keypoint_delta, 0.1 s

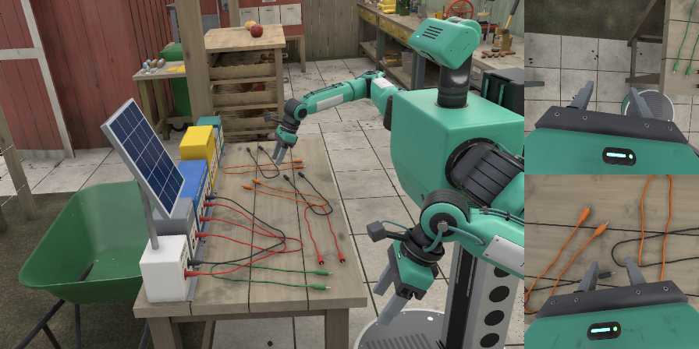R 4 690 1553, -41 91 -10, -24 0 97, 49. L 178 576 617, -42 91 5, 13 0 99, 66. Base. Camera 1610, -3 44 90, 100 8 0

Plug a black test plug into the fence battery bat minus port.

R490538497494499528507499471 L499500500
